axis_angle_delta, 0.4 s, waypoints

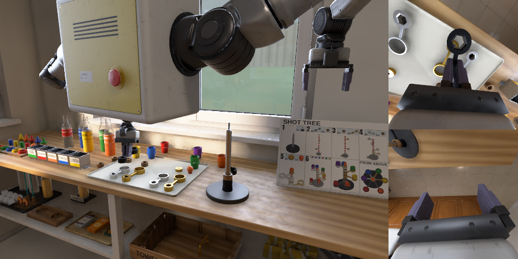R 398 -364 1238, 0 0 -100, 34 -94 0, 94. L 276 382 919, -22 -12 -97, -48 88 0, 7. Base. Camera -432 -508 1294, 78 58 -23, 59 -81 0

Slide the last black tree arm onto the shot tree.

right position: 0.0 0.0 0.0
left position: 2.8 -12.7 6.8; rotation: 0.01 0.00 1.00 16.9; gripper: 0.0
base: 0.0 0.0 0.0
